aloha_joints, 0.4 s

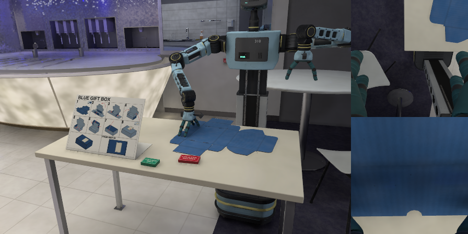R joints 57 56 -95 90 70 -59 48, 428 -304 -5, 0 0 -100, 99 -14 0, 112, tips 18 -94 113, 19 95 112, -19 96 112, -19 -96 112. L joints 109 77 -95 128 -78 98 -38, 362 279 332, 0 0 -100, 0 -100 0, 112, tips 19 66 131, 19 -66 131, -19 -66 131, -19 66 131. Torso joints 769. Base. Camera 1901 187 612, -88 -35 -32, -35 94 -4
[1.908, 1.344, -1.661, 2.237, -1.361, 1.712, -0.667, 1.00, 0.019, 0.066, 0.131, 0.019, -0.066, 0.131, -0.019, -0.066, 0.131, -0.019, 0.066, 0.131, 1.001, 0.984, -1.651, 1.571, 1.219, -1.032, 0.842, 1.00, 0.018, -0.094, 0.113, 0.019, 0.095, 0.112, -0.019, 0.096, 0.112, -0.019, -0.096, 0.112, 0.769, 0.000, 0.000, 0.000]

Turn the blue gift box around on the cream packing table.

[1.909, 1.339, -1.660, 2.231, -1.359, 1.713, -0.667, 1.00, 0.019, 0.066, 0.131, 0.019, -0.066, 0.131, -0.019, -0.066, 0.131, -0.019, 0.066, 0.131, 0.971, 0.921, -1.683, 1.691, 1.092, -1.051, 1.323, 1.00, 0.020, -0.093, 0.113, 0.019, 0.089, 0.117, -0.019, 0.091, 0.115, -0.019, -0.095, 0.111, 0.768, 0.000, 0.000, 0.000]
